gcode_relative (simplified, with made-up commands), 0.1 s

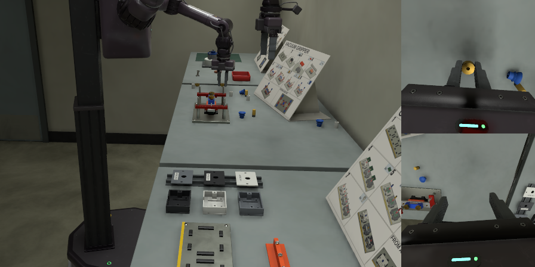R 494 -349 1155, 0 0 -100, -10 -100 0, 79. L 539 295 890, 0 0 -100, 88 -48 0, 22. Base. Camera -57 -1633 1390, 23 91 -36, 97 -24 2

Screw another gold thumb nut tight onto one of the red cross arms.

T2 G91 G1 X-0.7 Y-1.7 Z8.3 A0.0 B-0.1 C1.8 S0.2
